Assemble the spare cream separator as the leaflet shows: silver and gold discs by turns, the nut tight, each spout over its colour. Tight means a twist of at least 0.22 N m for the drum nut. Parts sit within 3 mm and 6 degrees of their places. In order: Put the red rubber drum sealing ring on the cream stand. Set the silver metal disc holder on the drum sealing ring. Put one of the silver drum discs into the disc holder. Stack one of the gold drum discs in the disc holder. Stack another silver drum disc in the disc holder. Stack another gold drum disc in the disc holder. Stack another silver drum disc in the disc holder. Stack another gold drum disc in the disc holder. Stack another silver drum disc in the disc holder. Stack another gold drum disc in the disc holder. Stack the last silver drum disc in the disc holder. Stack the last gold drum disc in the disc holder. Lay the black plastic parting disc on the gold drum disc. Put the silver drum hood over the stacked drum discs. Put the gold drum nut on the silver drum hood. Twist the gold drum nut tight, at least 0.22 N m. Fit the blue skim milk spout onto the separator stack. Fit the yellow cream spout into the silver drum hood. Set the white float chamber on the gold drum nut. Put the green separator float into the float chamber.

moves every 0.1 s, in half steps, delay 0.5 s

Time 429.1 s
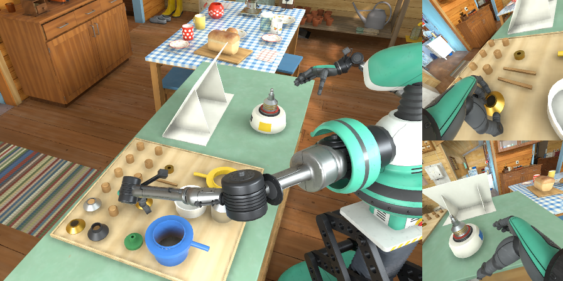C539 R603681563444565449431497572096t515488623i521606624m504606625r487607622l472604602e705677514 L445713431518598510550500413031t517485608i516421609m506456568r490460561l479460555e520640374

Lt499486497m500499498r500499498l500499498
L502502500
L502500500
Lr499498499
L500498498
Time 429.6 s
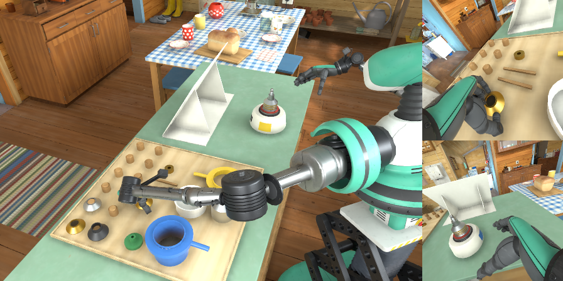C539 R603681563444565449431497572096t515488623i521606624m504606625r487607622l472604602e705677514 L445713431518598510550500413031t517485608i516421609m506456564r490459558l479459553e520640374

L500496498
L500494500
L500492500
L500490500
L500488500
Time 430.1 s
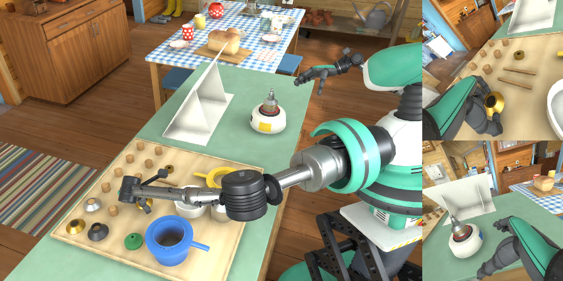C539 R603681563444565449431497572096t515488623i521606624m504606625r487607622l472604602e705677514 L446713431518598510550500413032t516485608i516421609m506455563r490458556l478459551e520640374

L500486500
L500484500
L500482500
L500480500
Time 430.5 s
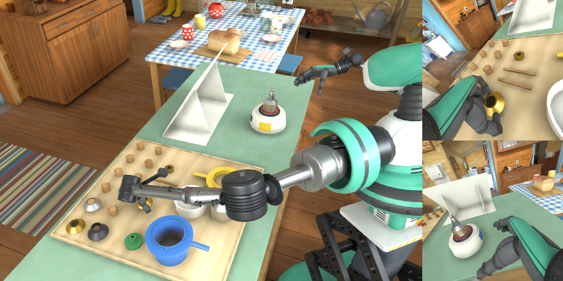C539 R602681563444565449431497572096t515488623i521606624m504606625r487607622l472604602e705677514 L446711431518598510550500413032t516485608i516421609m506455563r490457556l478459551e520639374

L500480500
L500482500
L500484500
L500488498
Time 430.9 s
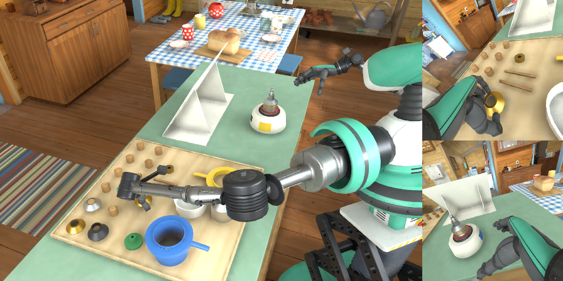C539 R602681563444565449431497572096t515488623i521606624m504606625r487607622l472604602e705677514 L445709431518598510550500413032t516485608i516421609m506455563r490457556l478459551e520639373

hold
hold
hold
L511494509
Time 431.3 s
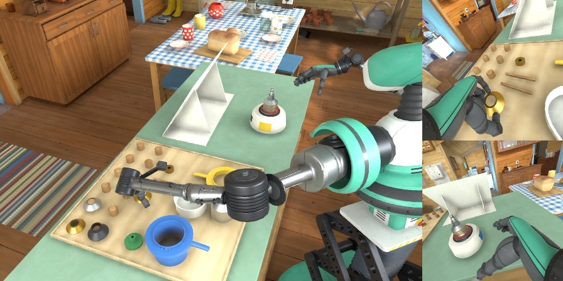C539 R603681563444565449431497572096t515488623i521606624m504606625r487607622l472604602e705677514 L445705431518598510550500413032t516485608i516421609m506455563r490457556l478459551e521638373

L521486521
L534482534500502500500
L545482543500504500500
L558482556500506498500
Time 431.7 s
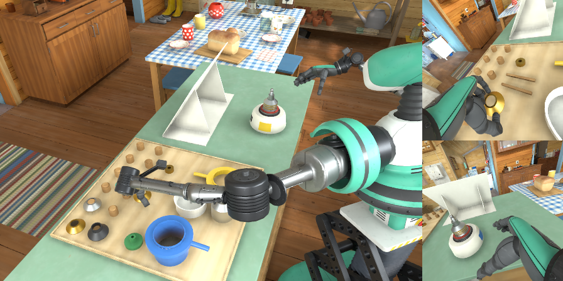C539 R603681563444565449431497572096t515488623i521606624m504606625r487607622l472604602e705677514 L445704431518598510550500413032t516485608i516421609m506455563r490457556l478459551e521637372

L569478568500506498500
L577476575500508498500
L579474579502508498500
L581474581502508498500
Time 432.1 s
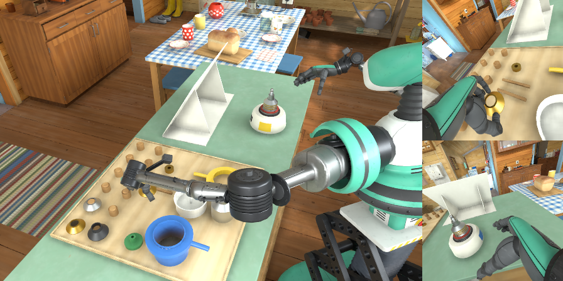C539 R603681563444565449431497572096t515488623i521606624m504606625r487607622l472604602e705677514 L450701436518598510549499413032t516485608i516421609m506455563r490457556l478459551e522635371

L581476581500506498500
L581474581500506500500
L581474581500508500500
L581474581500508498500
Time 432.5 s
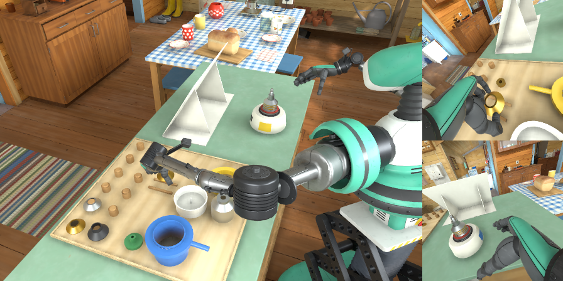C539 R602681563444565449431497572096t515488623i521606624m504606625r487607622l472604602e705677514 L465697450519598508545499411032t516485608i516421609m506455563r490457556l478459551e525631369

L581476581500508498500
L581474581500508498500
L581474581502508498500
L581474581502506498500
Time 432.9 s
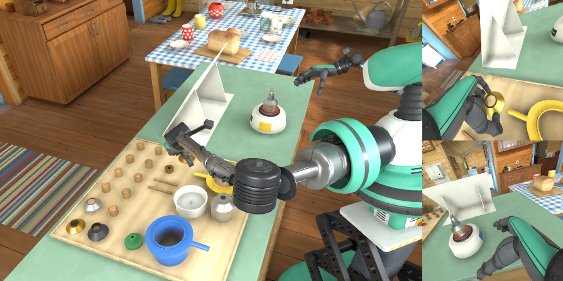C539 R602681563444565449431497572096t515488623i521606624m504606625r487607622l472604602e705677514 L482692466520598507540498409032t516485608i516421609m506455563r490457556l478459551e525628370

L581474581500506500500
L579474581500508500500
L579476581500508498500
L579476581500508498500
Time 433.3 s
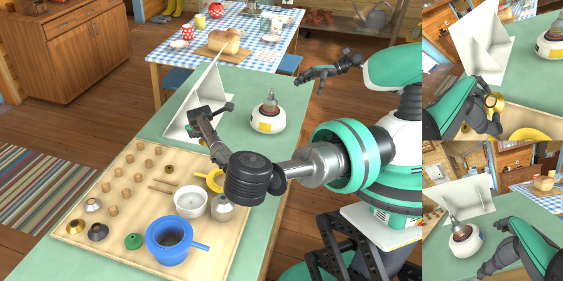C539 R602681563444565449431497572096t515488623i521606624m504606625r487607622l472604602e705677514 L497687480521598506536498407032t516485608i516421609m506455563r490457556l478459551e521628376

L581474581500506500500
L581474581500506500500
L583474581500508500500
L583476581500508500500
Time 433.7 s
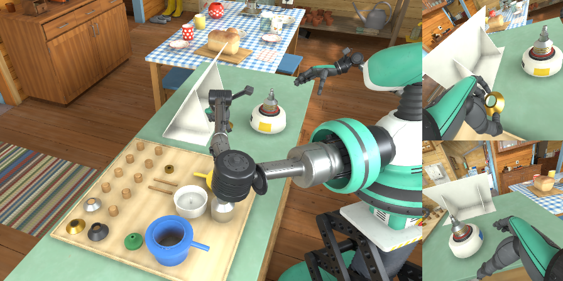C539 R603681563444565449431497572096t515488623i521606624m504606625r487607622l472604602e705677514 L516681499522597504530497405032t516485608i516421609m506455563r490457556l478459551e514638387

L583476581500508500500
L581474581500508500500e527508610
L581474579502508500500
L579476577500506500500
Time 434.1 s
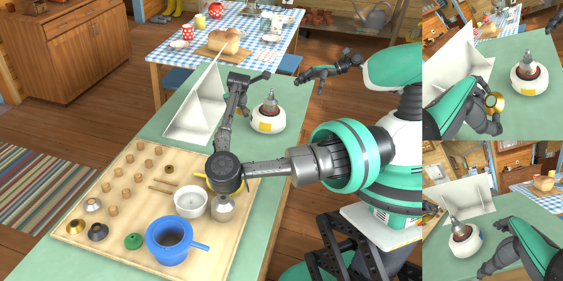C539 R602681563444565449431497572096t515488623i521606624m504606625r487607622l472604602e705677514 L532676515523597503526496403032t516485608i516421609m506455563r490457556l478459551e510657409

L573482571498506498500t501486496
L547504549486504497500
L519528521474502496500
L504538504472500494500
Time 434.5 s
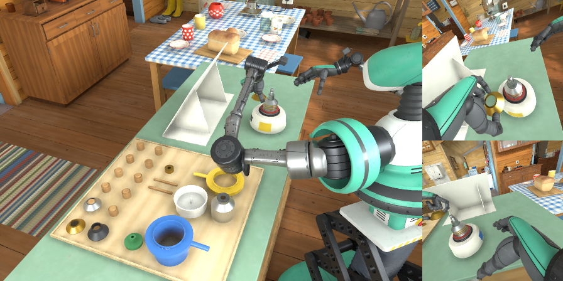C539 R602681563444565449431497572096t515488623i521606624m504606625r487607622l472604602e705677514 L547672530524597501521496402032t516485608i516421609m506455563r490457556l478459551e515664434

L500536500474500494500
L498528500478500495500
L500522500482500497500
L500516500488500499500
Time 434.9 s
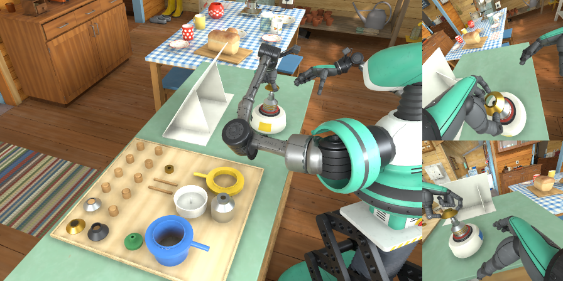C539 R603681563444565449431497572096t515488623i521606624m504606625r487607622l472604602e705677514 L562669543525597495516491402031t516485608i516421609m506455563r490457556l478459551e524662453

L500510500494498498500
L500504500496498500500
L500502500498500500500
hold
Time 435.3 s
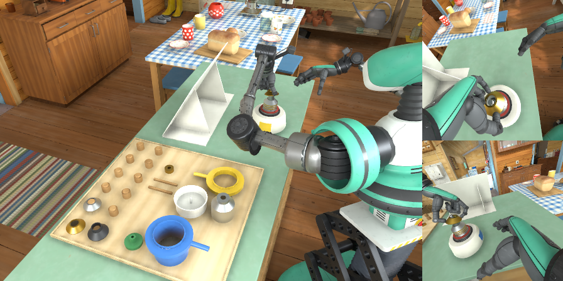C539 R602681563444565449431497572096t515488623i521606624m504606625r487607622l472604602e705677514 L562677543528593475515470406031t517484608i516421609m506455563r490457556l478459551e528661459

hold
L498498498502500504500
L498498496502500506500
L498502498
